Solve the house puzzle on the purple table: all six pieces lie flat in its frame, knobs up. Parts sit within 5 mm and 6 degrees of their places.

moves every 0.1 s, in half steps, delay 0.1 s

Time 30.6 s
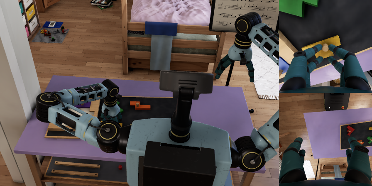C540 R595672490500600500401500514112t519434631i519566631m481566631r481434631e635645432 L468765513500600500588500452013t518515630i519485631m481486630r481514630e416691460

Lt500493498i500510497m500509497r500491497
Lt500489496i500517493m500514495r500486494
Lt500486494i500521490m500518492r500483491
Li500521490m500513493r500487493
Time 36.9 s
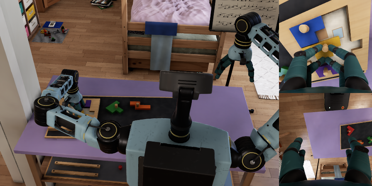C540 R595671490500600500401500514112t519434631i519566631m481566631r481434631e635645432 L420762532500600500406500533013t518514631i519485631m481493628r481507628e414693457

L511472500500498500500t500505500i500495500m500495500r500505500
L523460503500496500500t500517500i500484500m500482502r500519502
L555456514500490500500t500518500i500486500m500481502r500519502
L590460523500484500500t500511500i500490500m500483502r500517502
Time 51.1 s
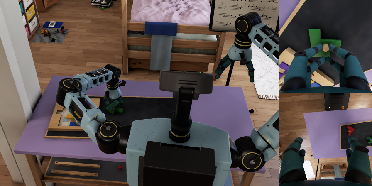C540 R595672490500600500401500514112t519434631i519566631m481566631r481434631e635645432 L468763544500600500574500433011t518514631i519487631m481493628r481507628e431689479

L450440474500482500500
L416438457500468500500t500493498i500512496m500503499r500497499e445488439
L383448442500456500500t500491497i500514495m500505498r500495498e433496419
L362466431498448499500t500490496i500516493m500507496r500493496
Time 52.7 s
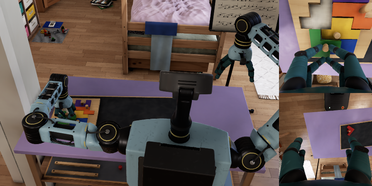C540 R595671490500600500401500514112t519434631i519566631m481566631r481434631e635646432 L412759517500600500600500500011t518514631i519487631m481494628r481507628e409699440

Li500511496m500502499r500498499
L501498498
hold
hold
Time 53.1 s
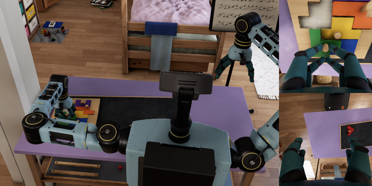C540 R595671490500600500401500514112t519434631i519566631m481566631r481434631e635646432 L412759517500600500600500500011t518514631i519487631m481493628r481507628e409699440

L501498498499500502500
L501498498499500504500
L503500499496500505500
L503504499
L503508499
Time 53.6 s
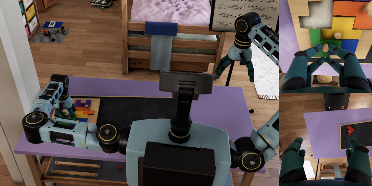C540 R595671490500600500401500514112t519434631i519566631m481566631r481434631e635646432 L412759517498600499600502500011t518514631i519487631m481493628r481507628e409698441

L501510498
L501510498
L501510496
L501510496
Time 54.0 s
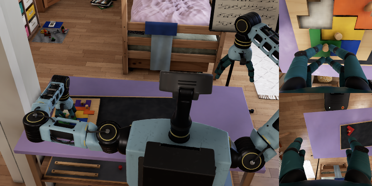C540 R595671490500600500401500514112t519434631i519566631m481566631r481434631e635646432 L411761517498600498600502500011t518514631i519487631m481493628r481507628e409698442

L501508496
L501506498
hold
hold
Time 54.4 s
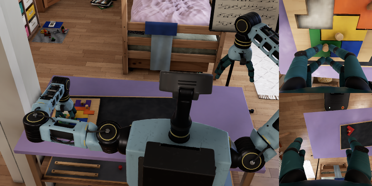C540 R595671490500600500401500514112t519434631i519566631m481566631r481434631e635646432 L411763517498600498600502500011t518514631i519487631m481493628r481507628e409698442

hold
Lt500497499i500506498m500501500r500499500
L503496499t499500500i500501500m500499500r500499500
L503492499t500502500i500498500m500498500r500502500
L503486497t500504500i500496500m500496500r500504500
L510472497500504500500t501511500i500489499m500488501r500513501
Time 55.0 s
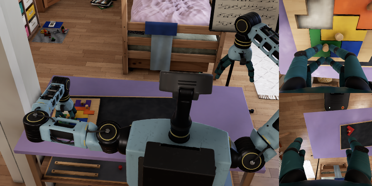C540 R595671490500600500401500514112t519434631i519566631m481566631r481434631e635646432 L412762517498600498600502500015t518516631i519485632m481491629r481508629e409698441

L523458496500510500500t500515500i500484499m500481502r500519502
L553452496500522500500t500511500i500487500m500483502r500518502
L588456497500536500500i500493500m500488501
L623470495501548498500m500493501r500507501
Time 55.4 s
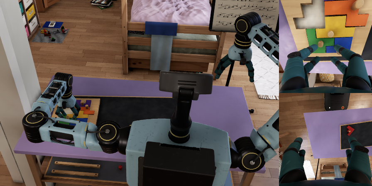C540 R595671490500600500401500514112t519434631i519566631m481566631r481434631e635646432 L422755516498600499599502486042t518529631i519471631m481473631r481527631e409698441

L642484495499558497500
L656494494499564497500
Re501500503 L659498491499566497500e519470559
L661498491499566497500
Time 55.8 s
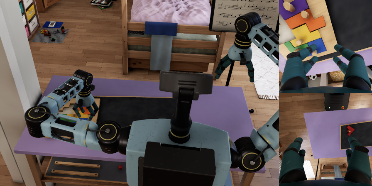C540 R595671490500600500401500514112t519434631i519566631m481566631r481434631e635646432 L448754516498600500587502451043t518530631i519471631m481471631r481529631e411695448

L661498491499566497500
L661498491497566497500
L661500491497566497500
L661500491500566496500e571462597
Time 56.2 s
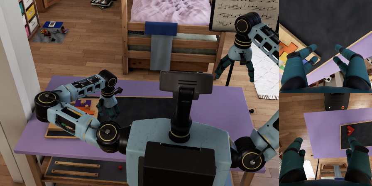C540 R595672490500600500401500514112t519434631i519566631m481566631r481434631e635646432 L474753515497600499562501422043t518530631i519471631m481471631r481529631e418688463

L662500490500566496500e582462596
L662500490500566496500e594466594
L662500490500566496500e606476590
L661500491500566496500e615484583
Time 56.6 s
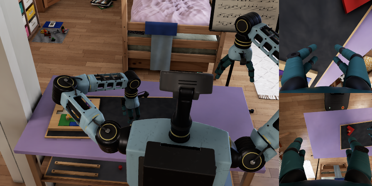C540 R595671490500600500401500514112t519434631i519566631m481566631r481434631e635645432 L498753514498600500532500405043t518530631i519471631m481471631r481529631e433682479

L658502493500566496500e619494574
L647508493500562496500e618498560
L629516491501552496500
L591526494501538496500
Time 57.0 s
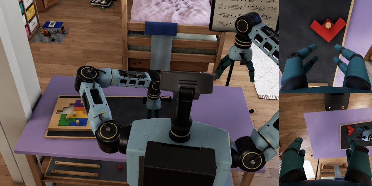C540 R595672490500600500401500514112t519434631i519566631m481566631r481434631e635646432 L525755513498600500494499400043t518530631i519471631m481471631r481529631e453681491

L556530495501524496500
L527526498
L510520497
hold
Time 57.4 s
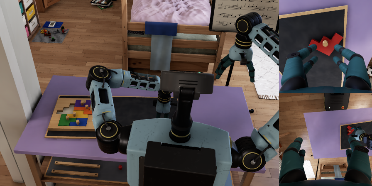C540 R595672490500600500401500514112t519434631i519566631m481566631r481434631e635646432 L530760513499600500486500401043t518530631i519471631m481471631r481529631e460683493

hold
hold
hold
L498508499t500488500i500512500m500512500r500488500
L498518499
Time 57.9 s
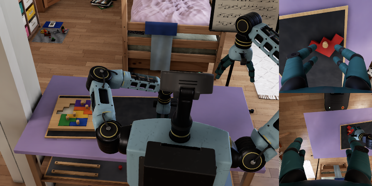C540 R595672490500600500401500514112t519434631i519566631m481566631r481434631e635646432 L530761513500600500486500401033t518524631i519475631m481475631r481525631e460684493

L498528499t500488500i500512500m500513500r500487500
L499530497t500489500i500512500m500512500r500488500
L499522497t500496499i500506498m500506498r500494498
Lt500496500i500505500m500505500r500495500
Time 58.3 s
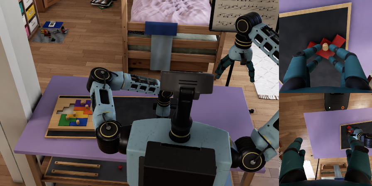C540 R595672490500600500401500514112t519434631i519566631m481566631r481434631e635646432 L530765513500600500486500401013t518514631i519485631m481487631r481513631e460686494

L498504499t500497499i500506498m500505498r500495498
Lt500491497i500513495m500512495r500488495
Lt500486494i500521490m500518491r500482491
Li500521490m500516492r500484492
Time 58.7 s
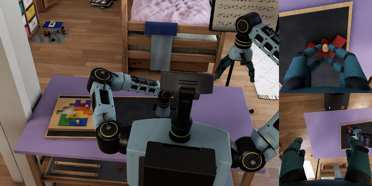C540 R595672490500600500401500514112t519434631i519566631m481566631r481434631e635646432 L530765513500600500486500401010t518513631i519487631m481495628r481506628e460686494

Lt500486494i500521490m500514493
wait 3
L499490497
L496478499500498500500
L484458502500492500500
L465442505500482500500
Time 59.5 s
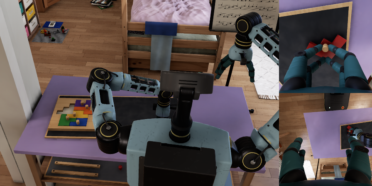C540 R595672490500600500401500514112t519434631i519566631m481566631r481434631e635646432 L530762513500600500488500401010t518513631i519487631m481495628r481506628e459685493

L428434514500464500500e436468472
L393438519500446500500e411468458
L364454527500430500500
L348470529500422500500
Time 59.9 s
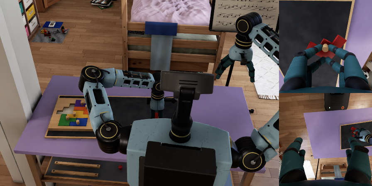C540 R595672490500600500401500514112t519434631i519566631m481566631r481434631e635646432 L517753516500600501510500400010t518513631i519487631m481495628r481506628e445680487

L341486531499418502500
L339494530499416502500
L339500530499416502500e419516428
L339500530499416502500
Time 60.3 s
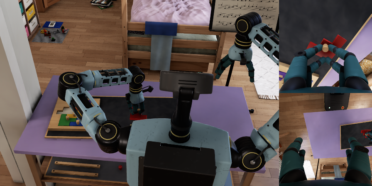C540 R595672490500600500401500514112t519434631i519566631m481566631r481434631e635646432 L487750522501600500559500420010t518513631i519487631m481495628r481506628e428683475

L337500529499416502500
L337500529499416502500
L337500531499416502500
L337500531499414502500
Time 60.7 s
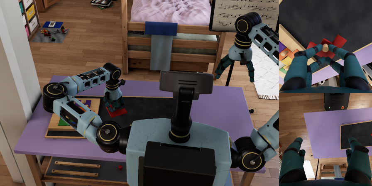C540 R595671490500600500401500514112t519434631i519566631m481566631r481434631e635646432 L460750528501600500590499457010t518513631i519487631m481495628r481506628e418687463

L338498532499414502500e480512468
L339500530499416504500e489508480
L339500530500416504500e496500490
L340504528500418504500
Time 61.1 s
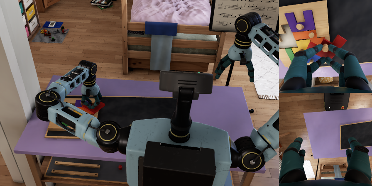C540 R595672490500600500401500514112t519434631i519566631m481566631r481434631e635646432 L433751533501600499600499506010t518513631i519487631m481495628r481506628e416689459

L353512527501424503500
L373524522501434503500
L409534517501452503500
L444538510502470505500
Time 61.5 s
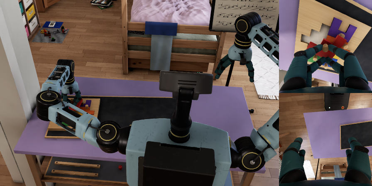C540 R595671490500600500401500514112t519434631i519566631m481566631r481434631e635646432 L410754538502600499590499544010t518513631i519487631m481495628r481506628e417690462

L474532505
L489520500
L496510499
hold
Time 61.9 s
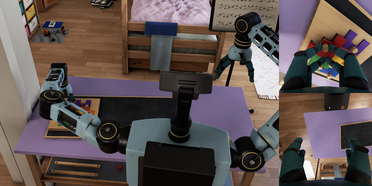C540 R595671490500600500401500514112t519434631i519566631m481566631r481434631e635646432 L407759538500600500587500549010t518513631i519487631m481495628r481506628e418691463

L501500498
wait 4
L503496497
hold
hold
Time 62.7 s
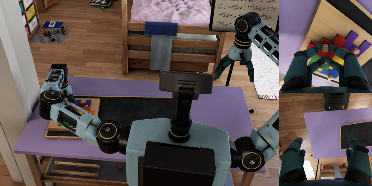C540 R595671490500600500401500514112t519434631i519566631m481566631r481434631e635646432 L407759538500600500587500549010t518513631i519487631m481495628r481506628e418691463

L503496499
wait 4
L503500497498500499500
L503504497
L501508498
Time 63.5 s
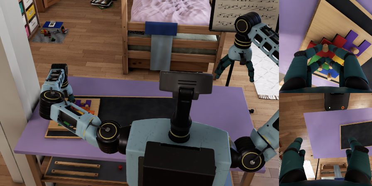C540 R595671490500600500401500514112t519434631i519566631m481566631r481434631e635646432 L407759539500600499587500549010t518513631i519487631m481495628r481506628e418691464

L501510498500498500500
L501510498
L501510496
L501510496
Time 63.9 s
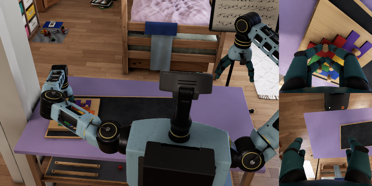C540 R595671490500600500401500514112t519434631i519566631m481566631r481434631e635646432 L407762539500600499587500550010t518513631i519487631m481495628r481506628e418692464

L501508498
L501506498
L503504499
hold
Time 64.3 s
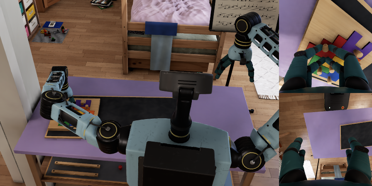C540 R595671490500600500401500514112t519434631i519566631m481566631r481434631e635646432 L407763539500600499587500550010t518513631i519487631m481495628r481506628e418692465

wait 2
Lt500493497i500511496m500507497r500493497
L501496498t500501500i500501500m500501500r500501500
L501492498t500502500i500498500m500498500r500502500
L501486496t500504500i500496500m500496500r500504500
L501470496t500510500i500490500m500487501r500512501
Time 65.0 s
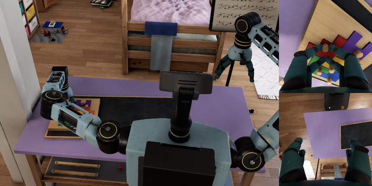C540 R595671490500600500401500514112t519434631i519566631m481566631r481434631e635646432 L407763539500600499587500550014t518515631i519485631m481493629r481508629e418692464

L505452493t500523500i500477499m500474502r500525502
L510432485i500479500m500473502r500526502
L518422471i500485500r500520501
L525420458m500489501r500511501
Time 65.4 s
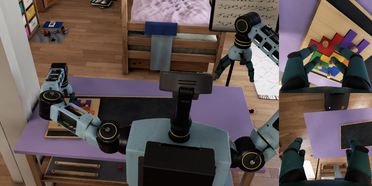C540 R595671490500600500401500514112t519434631i519566631m481566631r481434631e635646432 L408755537500600500587500550053t518535631i519466631m481470631r481530631e416691461

L531426450500500500500m500495500r500506500
L529440454m500497500
L524456462
L514474476
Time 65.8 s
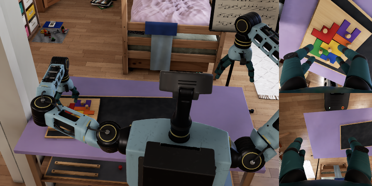C540 R595671490500600500401500514112t519434631i519566631m481566631r481434631e635646432 L413743530500600501587500550060t518538631i519462631m481463631r481538631e412691452

hold
hold
hold
hold
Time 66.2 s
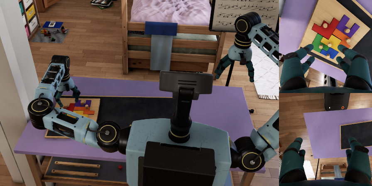C540 R595671490500600500401500514112t519434631i519566631m481566631r481434631e635646432 L414741528500600500587500550060t518538631i519462631m481462631r481538631e412691451

L503498497
hold
hold
hold
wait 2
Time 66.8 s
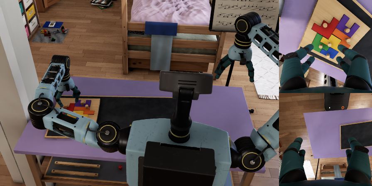C540 R595671490500600500401500514112t519434631i519566631m481566631r481434631e635646432 L414741528500600500587500550060t518538631i519462631m481462631r481538631e412691451

hold
hold
hold
hold
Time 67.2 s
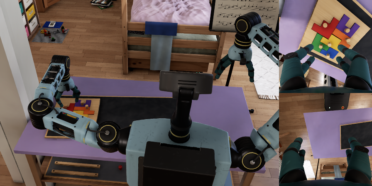C540 R595671490500600500401500514112t519434631i519566631m481566631r481434631e635646432 L414741528500600500587500550060t518538631i519462631m481462631r481538631e412691451

done
